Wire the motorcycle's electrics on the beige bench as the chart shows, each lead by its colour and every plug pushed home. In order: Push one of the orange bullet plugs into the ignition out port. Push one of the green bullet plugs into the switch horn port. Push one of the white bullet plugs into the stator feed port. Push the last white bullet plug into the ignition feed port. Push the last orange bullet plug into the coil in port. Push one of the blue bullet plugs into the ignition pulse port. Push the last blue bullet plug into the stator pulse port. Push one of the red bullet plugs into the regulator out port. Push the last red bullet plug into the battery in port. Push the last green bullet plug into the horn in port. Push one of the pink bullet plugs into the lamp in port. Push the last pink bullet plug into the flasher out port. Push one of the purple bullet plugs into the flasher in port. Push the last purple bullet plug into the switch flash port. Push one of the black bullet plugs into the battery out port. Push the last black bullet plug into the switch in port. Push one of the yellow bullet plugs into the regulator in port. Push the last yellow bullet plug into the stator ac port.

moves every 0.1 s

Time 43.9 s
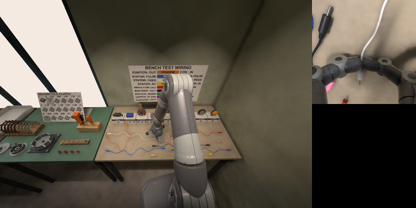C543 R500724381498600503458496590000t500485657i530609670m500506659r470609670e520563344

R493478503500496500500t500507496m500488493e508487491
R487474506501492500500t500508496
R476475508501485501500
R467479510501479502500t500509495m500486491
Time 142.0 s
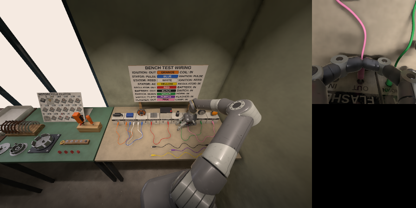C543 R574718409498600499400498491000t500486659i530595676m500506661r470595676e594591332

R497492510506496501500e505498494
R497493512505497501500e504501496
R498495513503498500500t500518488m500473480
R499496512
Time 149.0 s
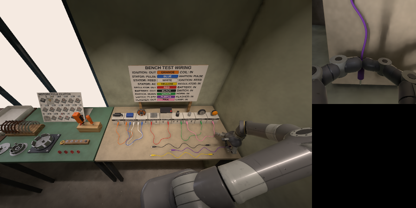C543 R639713356500600505492495600000t500485658i530616665m500506660r470615665e613577286

R470475524502481502500t500506497m500491495r500503497
R466482525503476503500
R466488525504472503500t500507496i500503498m500489494r500501499
R467493524504471503500
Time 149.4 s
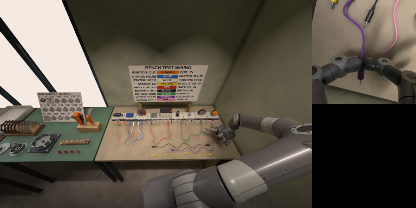C543 R624706367494599509455489589000t500485658i530614666m500506660r470613667e611574287

R467495525504471503500t500508496i500503498m500488493r500503498
R466498525504470504500e507515507
R466502525503470504500t500509495m500487492r500502498e507519511
R467505525502471504500i500499501m500486491e505521518
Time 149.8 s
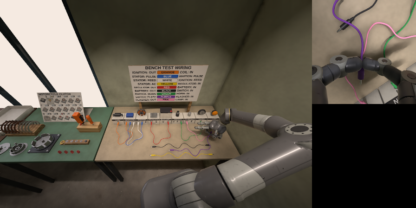C543 R611705377485599509424483563000t500485658i530616664m500506660r470615665e613580291

R465508526502472505500
R466511526502472505500t500510494i500498501m500484490r500496503
R467512526501472505500m500484489r500493505
R469514527501473504500t500511493i500499500m500483488
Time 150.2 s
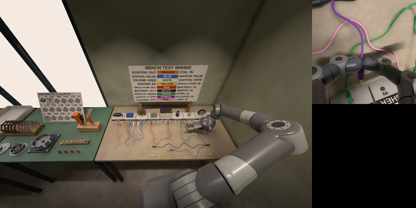C543 R594710390474597501405475519000t500485658i530610669m500506660r470611668e613590303

R471515528501476504500
R479515528501483503500t500512493i500504497m500482488r500498501
R489514527501490501500t500512492i500504497m500481487r500498501e491525528
R495510520500495500500t500513492r500497501
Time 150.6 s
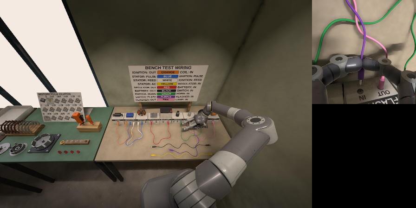C543 R586717402471596495404471496000t500485658i530608670m500506660r470607670e609602318

R499506512500498500500t500514492m500479486r500496502
R500502506501499500500i500503498m500478485r500495502
Rt500515491m500477484r500495503
hold
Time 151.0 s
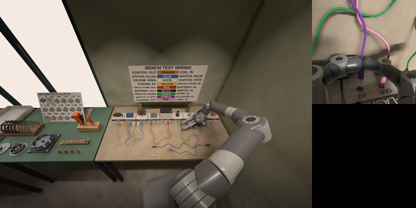C543 R585718404471596495405471494000t500485659i530608670m500506661r470602672e607605321

Rt500516490i500502499m500476482r500496502
hold
R501499503t500517489m500474481r500497501
R501498507i500499500m500474480r500498501
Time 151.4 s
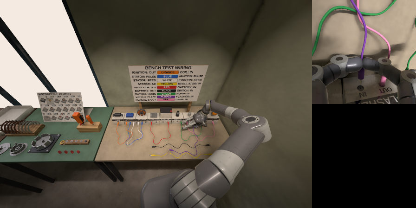C543 R586718405471596495404471494000t500486659i530610669m500506661r470598675e607605321

R500500508
R499502506i500497502m500473480r500498501
R499502506i500494504r500498501
R499501506
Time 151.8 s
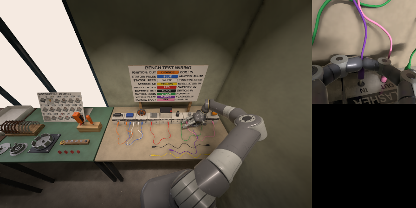C543 R586718408471596495405471494000t500486659i530607671m500506661r470596676e606606324

R499498506504498499500t500518488i500497501
R500494506508497497500
R500492507508498497500i500500499
R499492509507498498500i500496502m500473479
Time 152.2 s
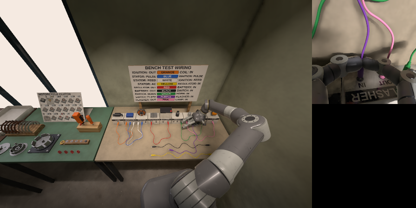C543 R585717410474597502404475489000t500485660i530603673m500506662r470595676e607604322

R498494510505498498500t500519487i500494503
R499494512
R499495512
R499496510i500497501m500472479r500499500
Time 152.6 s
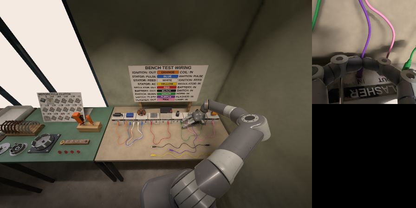C543 R585717412475597503404476488000t500485660i530597675m500506662r470595676e606604323

hold
R500496510
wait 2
R500496506t500516489i500503499m500476482r500503499
R500496501t500503493i500514493m500495491r500515493
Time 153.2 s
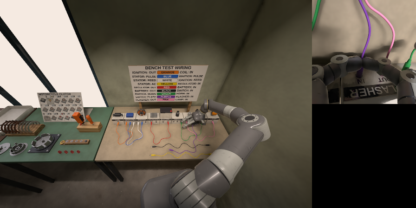C543 R585717412475597503404476488000t500485660i530595676m500506662r470594676e606603323

R500496500t500489497i500517491m500517497r500518490
R500496499t500482500i500520487m500525499r500521487
Rt500480501i500516489m500528501r500516489
R501499499i500513490m500515501r500513490
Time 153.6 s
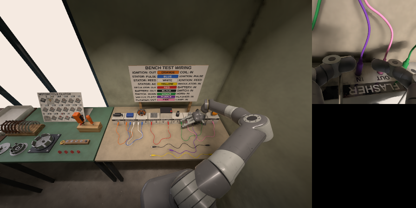C543 R585716411476597505404476487024t500475658i530614666m500522659r470615665e607602321

Rt500494500i500508493m500505500
R500497498t500499500
R500491495500499500500t500502499
R498484490500497500500i500504496m500499500
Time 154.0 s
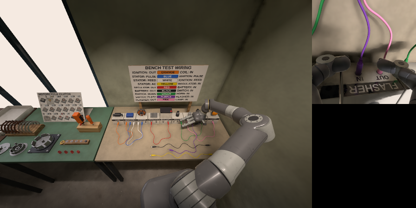C543 R585715410476597505404476486043t500465659i530621660m500531660r470624657e608601319

R490478478500493499500i500505496e504478483
R479476466500489497500e503471479
R470482461500484496500
R463491460499480496500i500501499
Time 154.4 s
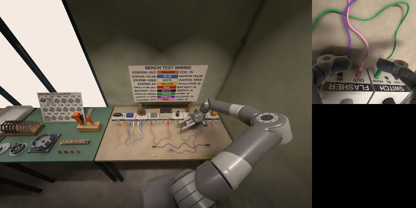C543 R577705397479598502407481470041t500467658i530625657m500531660r470624657e608588312

R461496460499479496500
R460498459499478495500e491478496
R460500459500478495500e491481498
R460502459501479496500e488481501
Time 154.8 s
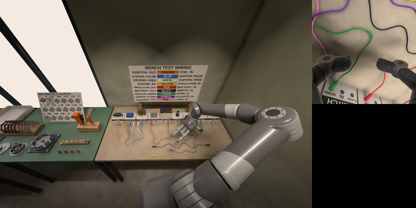C543 R560704379488599497421488440041t500467658i530625657m500531660r470624657e604578309

R460504459501479496500e487482504
R461506459501479496500e485486508
R463511460501480496500e484490513
R466516464501483497500e485496518
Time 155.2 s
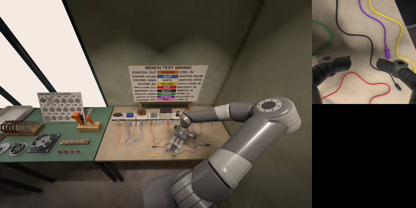C543 R543707360496600496443495418041t500467658i530625657m500531660r470624657e597571313

R473522472501488498500e489506522
R482525480500493499500
R490520488500496500500
R495513494
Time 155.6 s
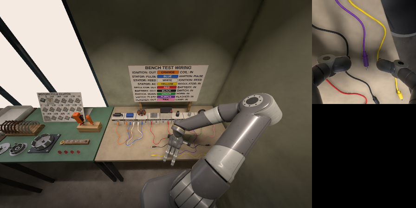C543 R534717351499600497455497411041t500467658i530625657m500531660r470625657e593575322

R497506497
hold
hold
hold
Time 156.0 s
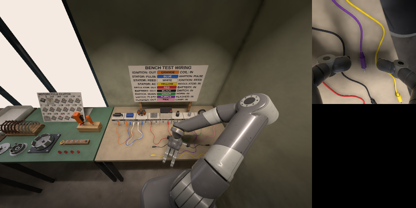C543 R533719350498600497455497411041t500467658i530625657m500531660r470625657e593576323

R501507501t500505500m500496501
R502513501
R501514501t500505500m500495500
R501512501t500504500m500495500
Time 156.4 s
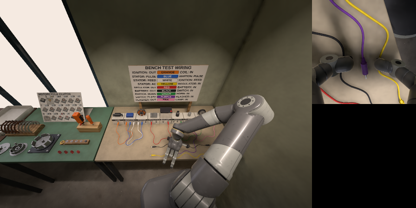C543 R533723350498600497455497411033t500471658i530625657m500527660r470625657e593579325

R500508500m500495500
R500504500t500503500m500495500
R500502500t500503500m500495500
Rt500503500m500495500
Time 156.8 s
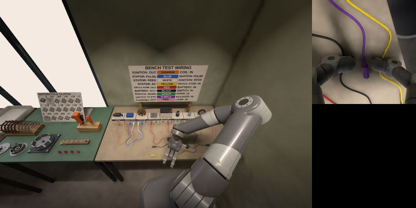C543 R534725351498600498455497411024t500474658i530625657m500521660r470625657e593581327

Rt500504500m500495500
Rt500504500m500495500
Rt500504500m500495500
Rt500505500m500495500
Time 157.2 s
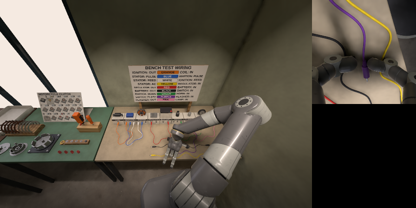C543 R534725351499600498455497411015t500477658i530625657m500515660r470625657e593581327

Rm500495500
Rt500505500m500495500
Rt500505500m500495500
Rt500505500m500495500
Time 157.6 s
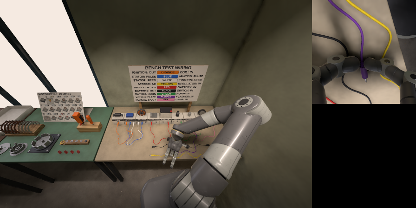C543 R534725351499600498455497411005t500481658i530625657m500509660r470625657e593581327

Rt500505500m500495500
Rt500505500m500495500
Rt500504498i500499501m500494497r500499501
Rt500504497i500497503m500494496r500497503
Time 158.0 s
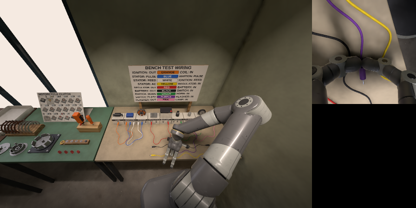C543 R534725351498600498455497411000t500484658i530625657m500506661r470624657e593581327

Ri500496503m500494496r500496503
R499498499
R500495499t500503499
R500490500i500497503r500497502e502494494
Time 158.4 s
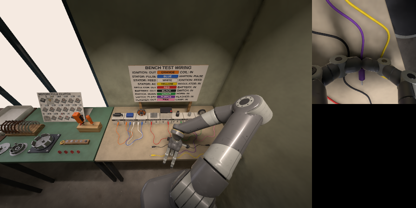C543 R534724351498600497455497411000t500485657i530620660m500505660r470620661e593580326

R500485502i500496503r500497503e501490491
R501477509499503500500r500497503e500484488
R503471518499508500500i500499501e500483486
R506472530498516501500i500499500r500499501e502490489
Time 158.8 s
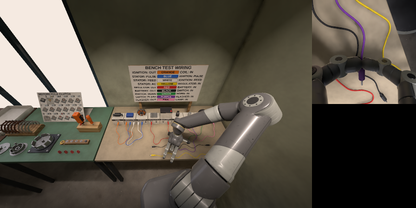C543 R534714355498600497450496414000t500485658i530617663m500506660r470617663e593574321

R508478539497523501500i500499500r500500499e503499496
R509487544497526501500i500499500r500501499e502508505
R509495545497528501500e502514510
R509502545497529502500i500501500r500499500
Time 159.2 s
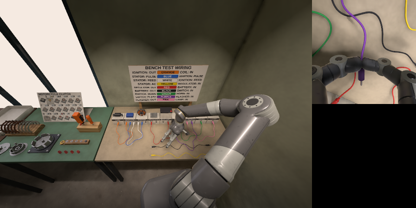C543 R538708376494600493417491445000t500485658i530616663m500505660r470618662e594576322

R509507545498529502500
R509512544499528502500
R508515541499526502500t500504498i500498501m500493496r500499501
R506516537499518502500t500505498i500497502e498526517
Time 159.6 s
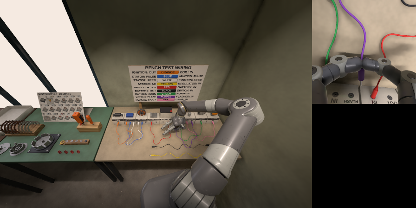C543 R542713393488599493403487480000t500485658i530616664m500505660r470616664e594587330

R503515532500510501500m500492495r500498502e496524516
R501511522501505500500t500505497i500498502m500491495r500497502e495516512
R500507513
R500503506501501500500
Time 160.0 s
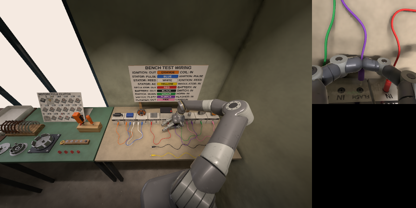C543 R542718404486599494402486490000t500485658i530614666m500505660r470613666e592595336

hold
Rt500506497m500489494r500499501
hold
Rt500508496i500499500m500488493r500498502
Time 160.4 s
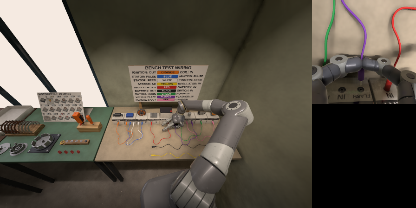C543 R543718404486599494401486490000t500485658i530613666m500505661r470612667e592595336

R499499502500502500500m500487492r500498502
R498499505500503500500t500509495i500498501m500486491r500497502
R498500506500502500500t500507496i500497502m500489493
R499501506t500505498i500499501m500493496r500500499
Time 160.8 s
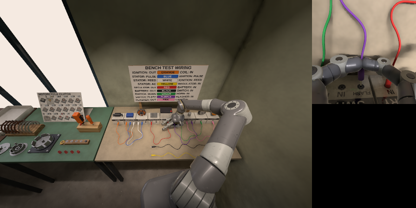C543 R542718406486599495401486493000t500485658i530611667m500505661r470609669e591595337

R499502506t500504498i500502499m500494497r500504497
R499502506501500499500i500504497r500506496
R498498506504498496500
R497494507507496493500i500503497r500504498
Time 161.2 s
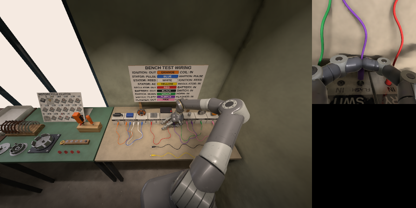C543 R541718408490599498401490491000t500485659i530614666m500505661r470614665e589595338

R497492508508496492500
R497493510506497494500t500505497i500502499m500493496
R499496510504498497500t500506496m500492495r500502498
R499497511t500507496i500499501m500491495
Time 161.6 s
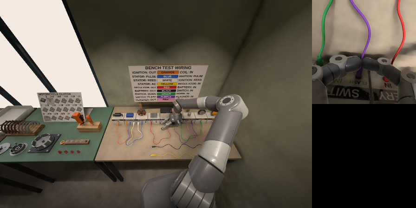C543 R541717410497600504401498488000t500484660i530616664m500506661r470616664e585590340

R499497513i500497502m500490494
R498497513
Rt500508495i500498502m500488493r500503498
hold
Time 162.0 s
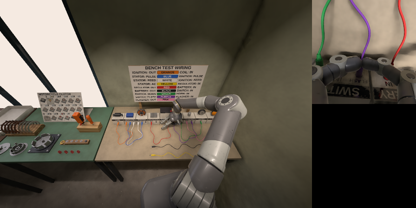C543 R541717412497600504401498488000t500484660i530614666m500505661r470614666e584590341

Rt500510494i500497502m500487492r500502498
hold
Ri500499500m500486491
R499496505t500504495i500504497m500495494r500502498
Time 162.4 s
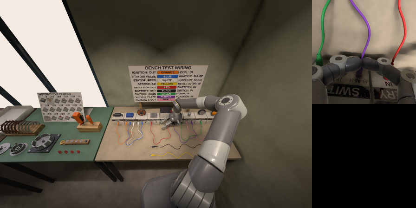C543 R541717411497600504401498488000t500484660i530611667m500505661r470616664e584590341

R499496501t500493498i500510493m500512498r500506495e503498497
R499497500t500484499i500512491m500522499r500508493e502499498
R500497499t500483499i500510492m500525501e502499498
Rt500484500m500517501
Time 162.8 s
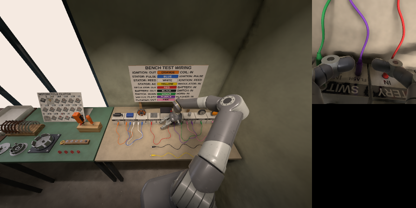C543 R541716411497600505401498487032t500471658i530623659m500526660r470623658e585590339

Rt500493500
R500499499t500498500
R500497498
R500491496500498500500t500501500
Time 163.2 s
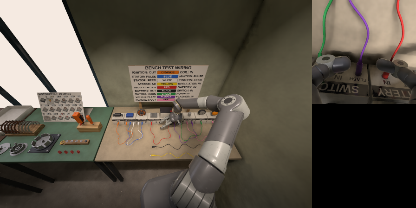C543 R541715410497600505401498487041t500466658i530624657m500530660r470624657e586589338

R499485491500495500500t500501500
R492479480499491500500
R484477471499486500500
R476484466499479499500
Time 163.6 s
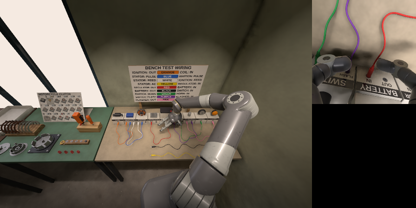C543 R536706400497600505405498469040t500467658i530624657m500531660r470624657e586581333

R470492465498473499500e497489495
R467498466498471500500
R467500467498471500500
R467501466498471500500
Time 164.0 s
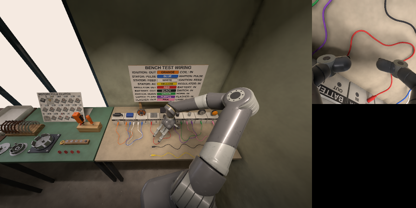C543 R521705385497600501428498430040t500467658i530624657m500531660r470624657e583576333

R467502466498471500500e489497507
R467504466498471499500e487499510
R468506467499472499500e484501512
R468509467499474500500e482503514
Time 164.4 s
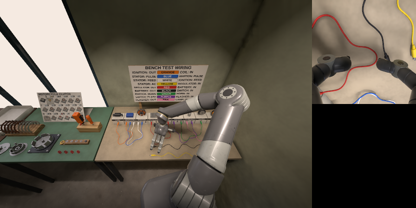C543 R508707371498600498461498408040t500467658i530624657m500531660r470624657e577575337

R471513469499477500500e480506516
R478520476499484499500e482512518
R485524484499491500500
R491520490499495500500
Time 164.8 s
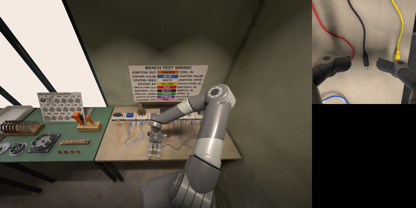C543 R498716360500600496487496401040t500467658i530624657m500531660r470624657e569580344

R496512494500498500500
R498505497
hold
hold
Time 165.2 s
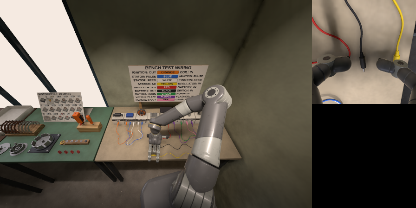C543 R497719359500600497488497401040t500467658i530624657m500531660r470624657e567582346

R501506501t500505500m500496500
R501513502m500495500
R501515502t500505500m500495500
R500512502t500504500m500495500
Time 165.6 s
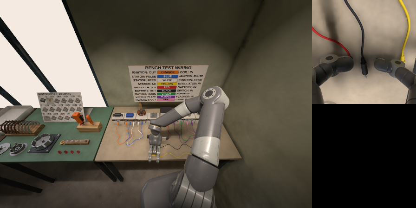C543 R497724359500600496488496401031t500472658i530624657m500526660r470624657e566585348

R500508501m500495500
R501504500500501500500t500503500m500495500
Rm500495500
R500502499t500503500m500495500
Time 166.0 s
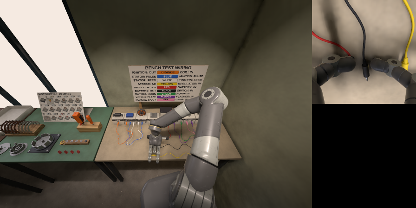C543 R497725360500600497487497401024t500474657i530624657m500521660r470624657e566586349

Rm500495500
Rt500499501m500495500
Rt500498501m500495500
Rm500495500
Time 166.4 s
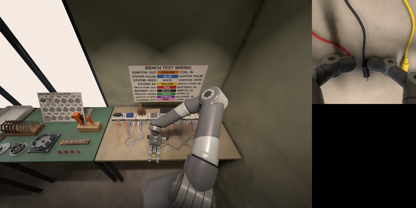C543 R497725360500600497487497401017t500475657i530624657m500515660r470624657e566586349

Rm500495500
Rm500495500
Rm500495500
Rm500495500
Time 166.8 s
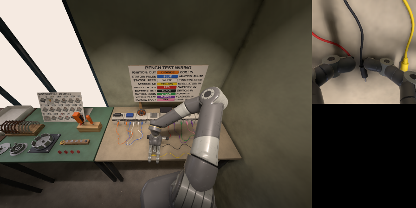C543 R497725360500600497487497401011t500474657i530624657m500509660r470624657e566586349

Rm500495500
Rm500495500
Rt500505500i500499501m500497498r500499501
Rt500511498i500495504m500489493r500496503
